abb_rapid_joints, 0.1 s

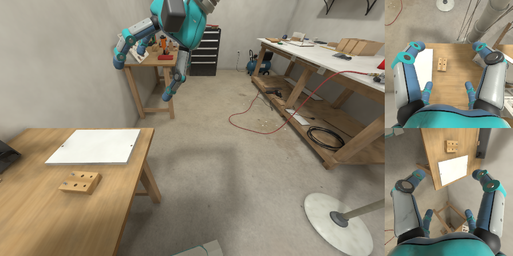R joints 65 43 -62 115 69 -60 59, 428 -16 342, 22 58 -79, 86 27 44, 110, tips 0 -62 123, 61 0 123, 0 62 123, -61 0 124. L joints 57 85 -63 98 -46 75 -133, 400 338 360, -15 -62 -77, -82 -36 45, 110, tips 0 61 123, 62 0 123, 0 -62 123, -62 0 123. Torso joints 626. Base. Head -15 42. Camera 156 -22 427, 72 -19 -67, -26 -97 0
T_ROB_R: MoveAbsJ [65.0,42.6,-61.7,115.1,69.0,-59.8,59.0], vmax, fine, tool0;
T_ROB_R: g_MoveTo 110.0;
T_ROB_R: Set_thumb [0.0,-61.7,123.4];
T_ROB_R: Set_index [61.3,0.0,123.0];
T_ROB_R: Set_middle [0.0,61.7,123.3];
T_ROB_R: Set_ring [-61.5,0.0,123.7];
T_ROB_L: MoveAbsJ [57.1,85.3,-63.2,97.8,-46.2,74.5,-132.6], vmax, fine, tool0;
T_ROB_L: g_MoveTo 109.9;
T_ROB_L: Set_thumb [0.0,61.3,122.7];
T_ROB_L: Set_index [61.9,0.0,123.0];
T_ROB_L: Set_middle [0.0,-62.0,123.3];
T_ROB_L: Set_ring [-62.1,0.0,123.4];
Set_torso [626.2];
Set_base [0.0,0.0,0.0];
Set_head [-15.0,42.0];

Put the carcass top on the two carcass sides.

T_ROB_R: MoveAbsJ [65.0,42.7,-61.7,115.4,68.8,-59.9,59.3], vmax, fine, tool0;
T_ROB_R: g_MoveTo 110.4;
T_ROB_R: Set_thumb [0.0,-61.8,123.4];
T_ROB_R: Set_index [61.6,0.0,123.0];
T_ROB_R: Set_middle [0.0,62.0,123.3];
T_ROB_R: Set_ring [-61.8,0.0,123.6];
T_ROB_L: MoveAbsJ [57.0,85.5,-63.2,98.1,-46.1,74.4,-132.7], vmax, fine, tool0;
T_ROB_L: Set_thumb [0.0,61.8,122.7];
T_ROB_L: Set_index [62.2,0.0,123.0];
T_ROB_L: Set_middle [0.0,-61.9,123.3];
T_ROB_L: Set_ring [-62.4,0.0,123.3];
Set_base [61.0,-1.1,2.3];
Set_head [-14.8,42.0];
